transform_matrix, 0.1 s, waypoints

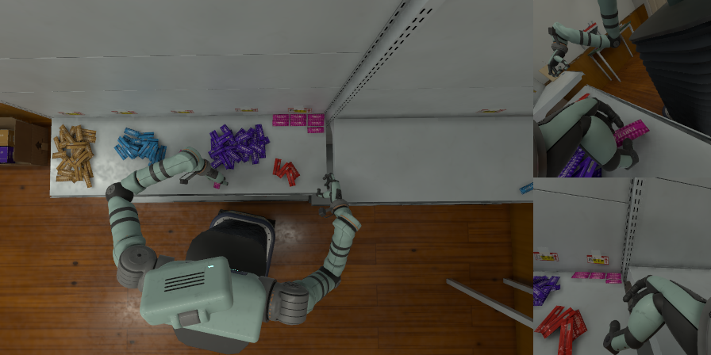R 474 -295 127, 16 59 -79, 97 -25 0, 22, tips 13 15 91, 14 63 92, 5 37 62. L 404 107 32, -17 3 -98, 14 99 0, 12, tips 14 -21 91, 15 -55 92, 5 -37 56. Base. Camera 413 -113 1174, 4 2 -100, 20 -98 -1
right matrix: 0.200 0.967 0.157 0.474 0.763 -0.255 0.594 -0.295 0.615 0.001 -0.789 0.127; gripper: 0.022; thumb: 0.013 0.015 0.091; index: 0.014 0.063 0.092; middle: 0.005 0.037 0.062
left matrix: -0.975 0.141 -0.172 0.404 0.138 0.990 0.027 0.107 0.174 0.003 -0.985 0.032; gripper: 0.012; thumb: 0.014 -0.021 0.091; index: 0.015 -0.055 0.092; middle: 0.005 -0.037 0.056
base: 0.000 0.000 0.000

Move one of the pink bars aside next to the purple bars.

right matrix: 0.200 0.967 0.158 0.474 0.763 -0.255 0.594 -0.295 0.615 0.001 -0.789 0.127; gripper: 0.023; index: 0.013 0.062 0.091
left matrix: -0.977 0.128 -0.172 0.403 0.125 0.992 0.030 0.106 0.174 0.007 -0.985 0.015; gripper: 0.009; thumb: 0.014 -0.023 0.090; index: 0.015 -0.051 0.090
